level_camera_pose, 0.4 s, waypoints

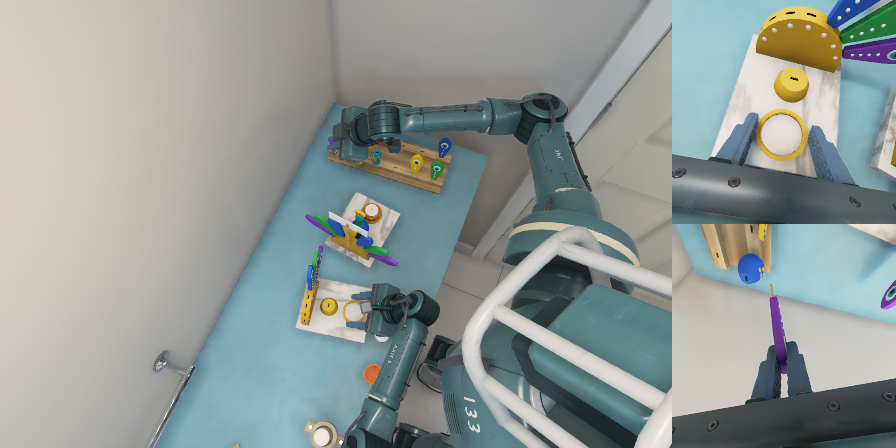R -45 952 589, -51 81 29, -7 30 -95, 8. L -1 1130 231, -66 74 13, 20 0 98, 57. Base. Camera 1163, -4 93 37, 100 4 0
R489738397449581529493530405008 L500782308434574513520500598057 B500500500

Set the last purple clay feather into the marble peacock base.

R480736374455584530516541410000 L500785307436575513521501598047
